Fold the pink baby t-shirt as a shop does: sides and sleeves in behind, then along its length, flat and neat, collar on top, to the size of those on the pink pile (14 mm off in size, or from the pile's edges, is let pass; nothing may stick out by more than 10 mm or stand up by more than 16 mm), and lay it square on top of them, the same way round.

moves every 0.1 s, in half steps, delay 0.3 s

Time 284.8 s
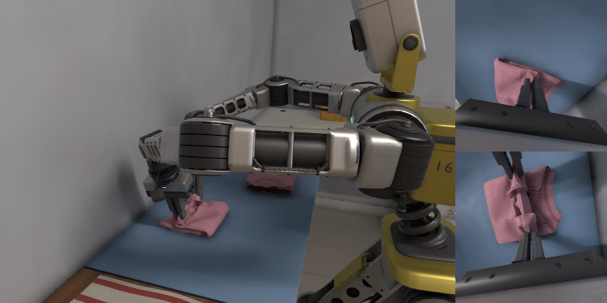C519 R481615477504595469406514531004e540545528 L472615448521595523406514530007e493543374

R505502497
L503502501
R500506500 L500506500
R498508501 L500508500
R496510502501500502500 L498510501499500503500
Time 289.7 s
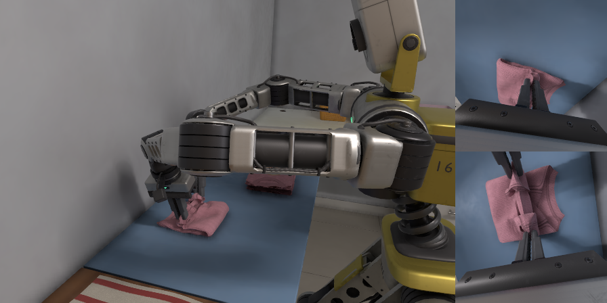C519 R481613477503595469406513531004e541544528 L473613448520595524406512530007e493541373

R512460496501500502500 L511460495501500502500e505476484
R521458494502500504500 L521458494502502504500
R531458491 L531458491502500504500
R539464488502500504500e520468517 L539464488502500504500
R542472486e522470518 L542472486
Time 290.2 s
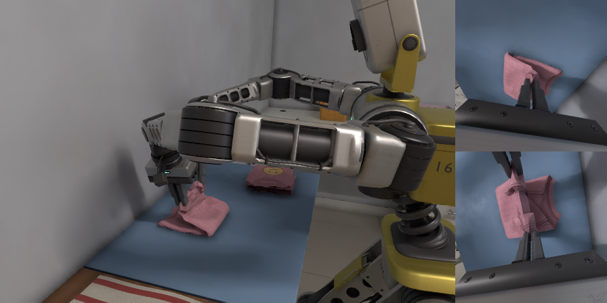C519 R483603476501595470406511531004e543538531 L474603447518595524405510530007e494534369

R547480486500498504500e523478520 L547480486500500504500
R548486485e527482523 L548486485500500504500
R552490483502500504500 L554490482502500504500
R556494482502500504500 L554494482502500504500
R554498482502500504500 L552498483502500504500
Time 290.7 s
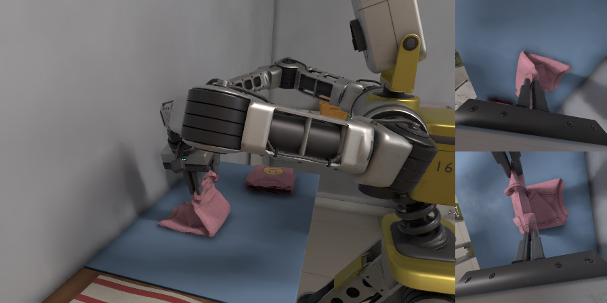C519 R494595473497596471405506530004e550531536 L485595444514596525405506531007e497528361

R548502485 L548502485
R543508488501500502500 L544508485501500502500
R540512487500500504500 L540512487502500504500
R537516489 L535516489
R531516491501500502500 L531516491499500503500
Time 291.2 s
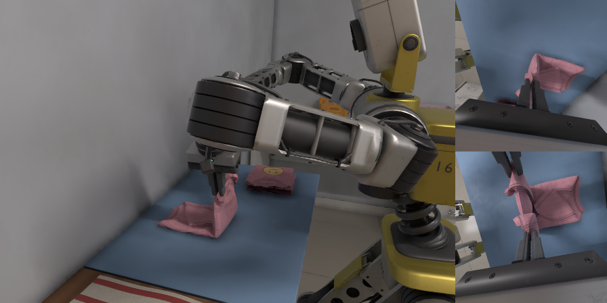C519 R507594468494596472405503531004e554528540 L498594439512596527405503531007e500526354

R523516493501500502500 L525516492
R519514493 L521514494501500502500
R513510496 L515512495
R510506497 L507508496
L502502499
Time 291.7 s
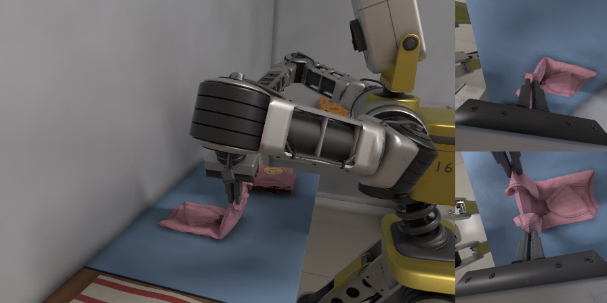C519 R515598466491596473405500531004e556528541 L507598437509596527405500531007e501526352

R498500501 L496498502e501492502
R492496502 L493496504
R488494504 L488494504
R485494505 L485494505
R482494504 L482492504499500498500
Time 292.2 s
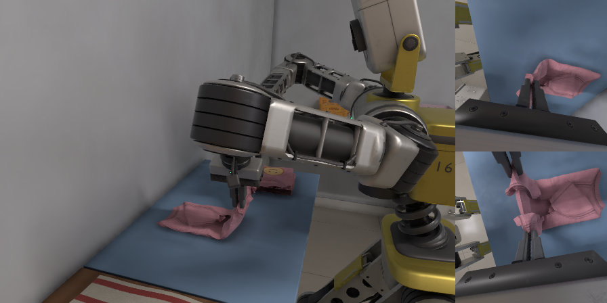C519 R517599465492596473405500531004e556529541 L508599436509596528405500531007e501526352

R479492506499500498500 L479492506
R475492508 L475492508499500498500
R471496510501500497500 L473496509
R470498511501500497500e491496491 L471498510499500498500
R467498510499500498500 L467500510
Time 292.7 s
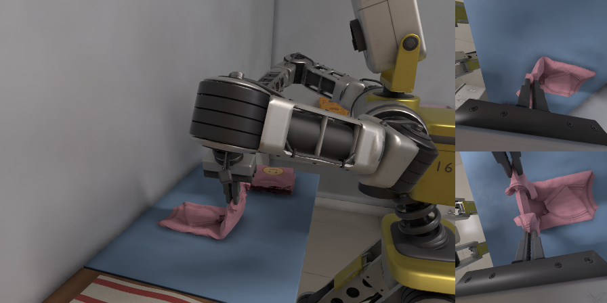C519 R512597467492596472405501531004e555529541 L503598438510596527405501531007e500526353

R465500511499500498500 L465502511498500496500
R463506511498500496500 L461506512500500496500
R460512513 L461510512
R461514512498500496500 L461512512499500498500
R461516512 L461514512498500496500
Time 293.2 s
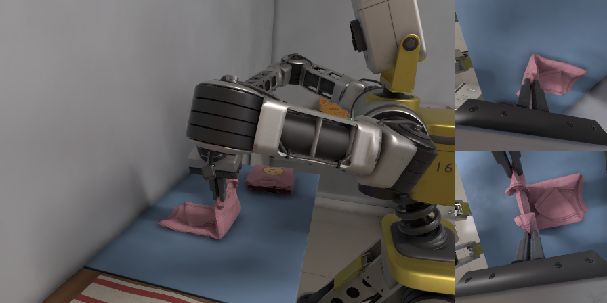C519 R503597470495596472405504531004e552530538 L495597440512596526405504531007e498528357

R461520512500500496500 L461520512498500496500
R463524511 L463524511498500496500e491512527
R467528510498500496500 L466528512
R470530511 L468532511499500498500
R471530510499502498500 L473532509500500496500
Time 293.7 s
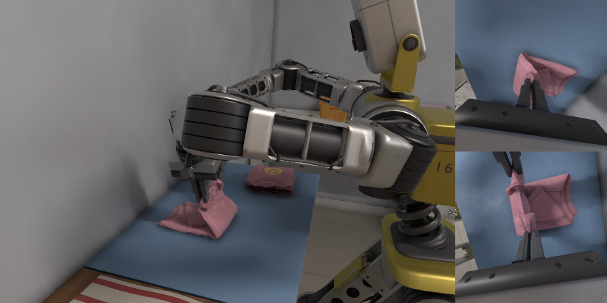C519 R493602473499596471405508530004e547535535 L485602444516596525405507531007e496532364

R477530507498502496500 L477530507500500496500
R480528505 L480528505
R485528505501500497500 L485526505499500498500
R487524504 L487524504
R488524504499500498500 L488522504499500498500
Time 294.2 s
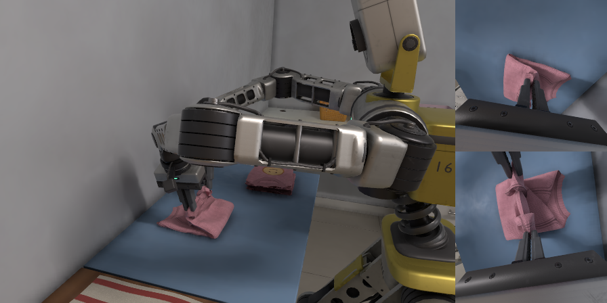C519 R486610475501595469406511531004e543541531 L477610446519595525406511531007e494538369

R490520503 L490522503
R494518501499500498500 L492518502
R495514503 L496516500499500498500
R496512502 L496512502
R498510501 L498508501
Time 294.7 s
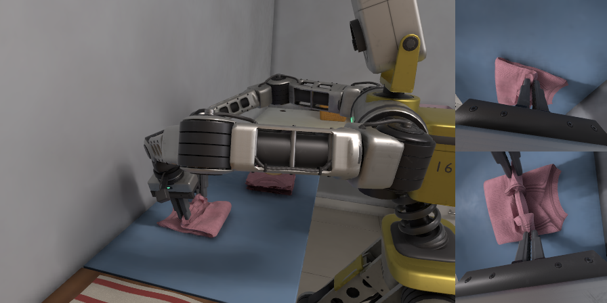C519 R483616476503595469406513531004e541545529 L474616447520595524406512531007e493542372

R500506500499500498500 L500504500
L500504500
hold
hold
hold
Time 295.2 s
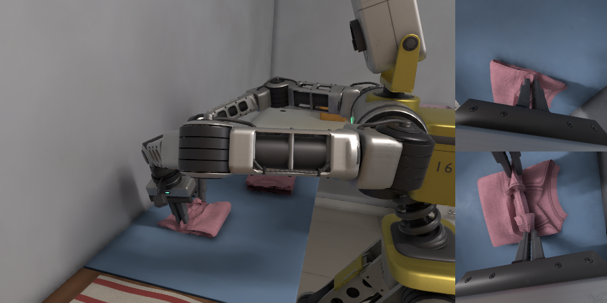C519 R482618477504595469406514531004e540547528 L473618448521595524406513531007e493544373

R498500501501500502510 L500498500500500500503
R498498501501500502508 L498498501501500502507
R498496501502500504500 L496496502502500504500
R496494500501500506506 L496496500501498506506
R494494501502500508500 L496494500502498508500
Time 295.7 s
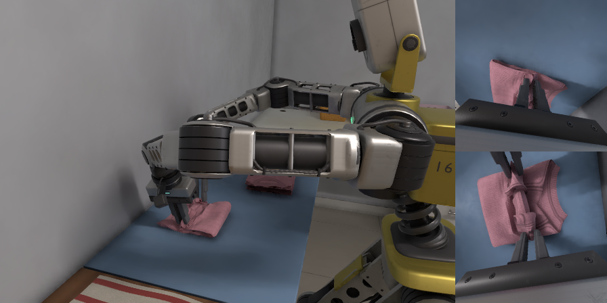C519 R482618477503595469406513531012e541547528 L473618448521595524406513531014e493544373

R495494503502500508509 L495494503502500508506
R496494502504500509500 L495494503502500508500
R495494503504500509505 L495494503502500508504
R494494501502498508500 L496494500504500507500
R496496502501500506500 L496494500504500507500
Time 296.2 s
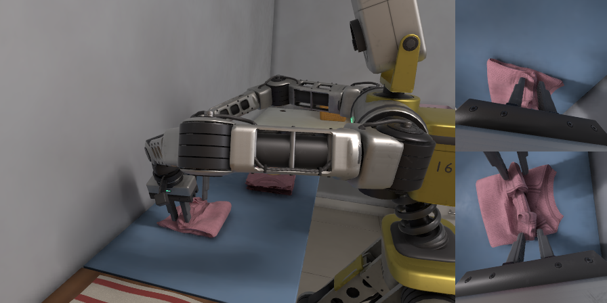C519 R481617477497596471405506531025e542545530 L472617448514596525405506531026e493542372

R498496501 L496496502
R498496501502500504500 L498498501499500503500
L498500501
R500500500500500500503 L500500500501500502503
R500500500500500500500 L500500500
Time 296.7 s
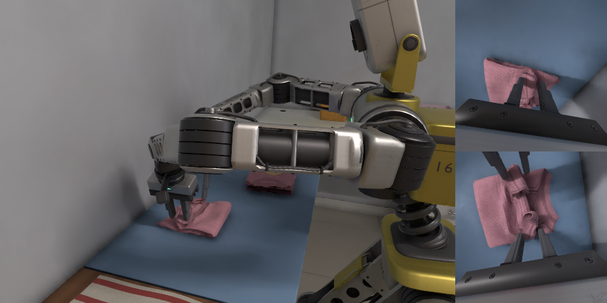C519 R480615477491596473405500531030e542543531 L471616448509596527405501530030e493540371

hold
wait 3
L500498500
R500498500501500502504e499490498 L502496499501500502504
R500496500500500504500 L504494500502500504500
R501492497501500506507 L504492500503500505506
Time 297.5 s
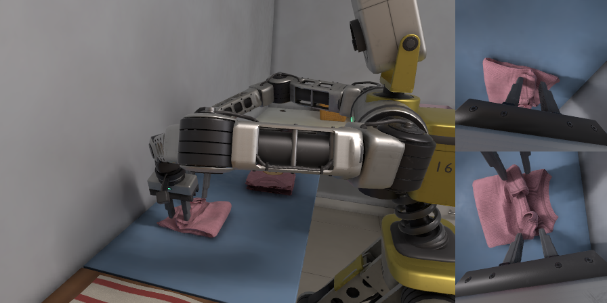C519 R479615477491596473405500530033e542543531 L471616448509596527405500530033e493540370

R501494497502500508500 L504492500504500507500
R501492497501500511506 L504492500504500509506
R501494497502500513500 L504494500504500512500
R499496498504500512507 L504496500504500513507e504484489
R499498498504500512500 L504498500506500513500
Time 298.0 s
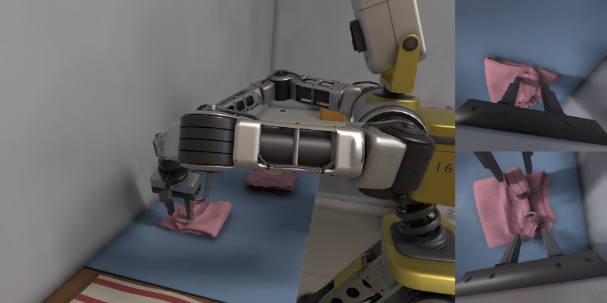C519 R480614477486595474405494530048e544540532 L472614448504595530405495530049e494538368

R500500500502500513503 L503498501505500511503
R500502500502500513500 L501502502505502511500
R498504501502500513503 L500504500504502512503
R498510501504500512500 L499510498504500512500
R500514500504500512500 L498512501505500511500
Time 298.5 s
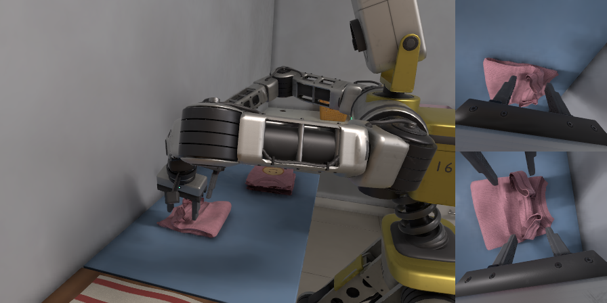C519 R480613477475594476406483530059e546538534 L473613449494594534406483530059e495535365

R499512498503500510500 L498514501504500509500
R500510500501500506500 L500512500504500507500
R498510501500500504500 L500508500
R498508501500500504503 L498506501501500502503
L498504501501500502500
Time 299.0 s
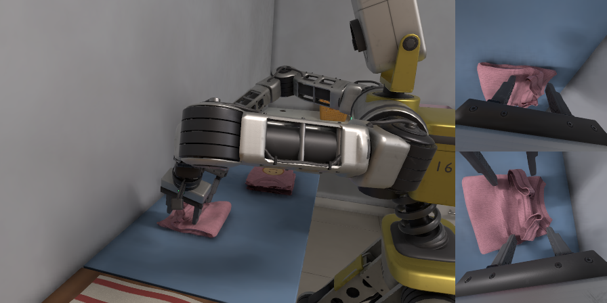C519 R479616476466591478408473530062e546538535 L473616448485591538408473530062e495536364

L498502501e500494504
R498500501 L496500502
R495500503 L495498503
R494500501 L492500502
R492500502 L490500503
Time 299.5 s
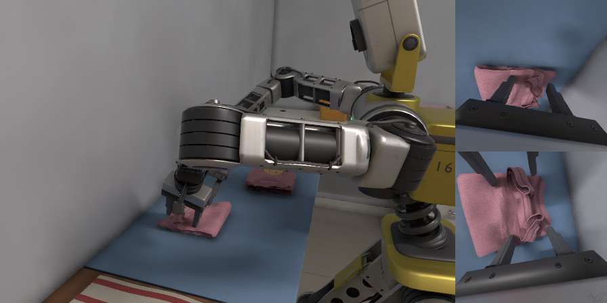C519 R479617477464591478409471530064e547539535 L472617449483591539409471529065e495535364

R490500503 L488500504
R491500504 L488500504
R490500503 L487500504
R488500504 L485500505
R487500504 L485500505
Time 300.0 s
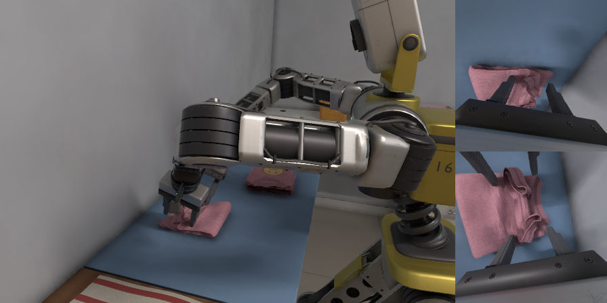C519 R477617477464591478409471530065e546540534 L470617449483591539409471529065e495536365

R487500504 L482500504
R485500505 L483500506
R485500505 L481500507
R484500503 L480500505
R482500504 L480500505
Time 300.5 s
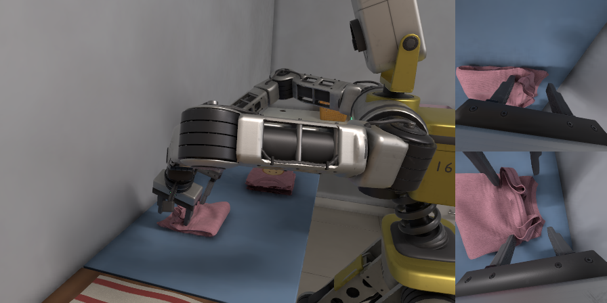C519 R474617478464591478409471530065e545541533 L466617451483591539409471529065e494538367

R481500507 L480500505
R483500506500500500497 L481500507500500500497
R483500506 L479500508
R480502505 L479502506
R479502506 L480504505
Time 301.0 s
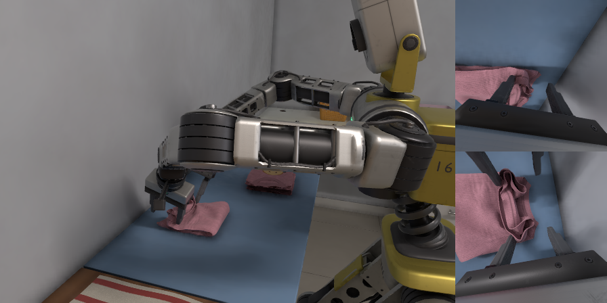C519 R469617480464591478409471530065e544542532 L461617452483591539409471529065e494539369

R479502506500500500494 L482502504500500500494
R483502506 L483502506
R487504504500500500492 L485502505500500500492
R487504504 L487504504
R488504504500500500494 L488504504500500500494
